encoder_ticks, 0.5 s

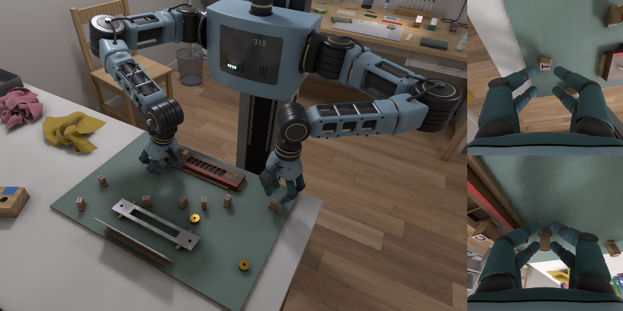R joints 97 23 -110 96 95 -92 90, 429 -122 41, -12 -31 -94, 94 -33 -1, 13, tips 19 -15 131, 19 15 131, -19 15 131, -19 -16 131. L joints 92 67 -98 128 -94 85 -42, 377 231 62, 0 0 -100, -21 -98 0, 24, tips 19 20 131, 19 -20 131, -19 -20 131, -19 20 131. Torso joints 625. Base. Camera 915 352 659, -67 -32 -66, -46 89 4
3154,2314,802,3145,3134,999,3075,13,19,-15,131,19,15,131,-19,15,131,-19,-16,131,3095,2816,932,3505,984,3013,1574,24,19,20,131,19,-20,131,-19,-20,131,-19,20,131,625,0,0,2048

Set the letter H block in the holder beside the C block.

3131,2250,786,3059,3156,948,3114,14,19,-15,131,19,16,131,-19,12,130,-19,-12,130,3095,2817,932,3506,984,3013,1573,24,19,20,130,19,-21,131,-19,-21,131,-19,21,131,625,0,0,2048
